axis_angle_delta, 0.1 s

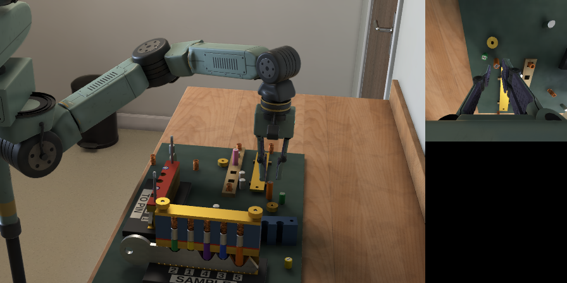R 761 -21 89, 0 0 -100, -99 15 0, 23. Base. Camera 616 -1220 744, 1 90 -44, 100 0 2

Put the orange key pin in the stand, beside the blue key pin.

position: 0.0 0.2 -0.2; rotation: 0.34 -0.94 0.03 0.2
base: 0.0 0.0 0.0
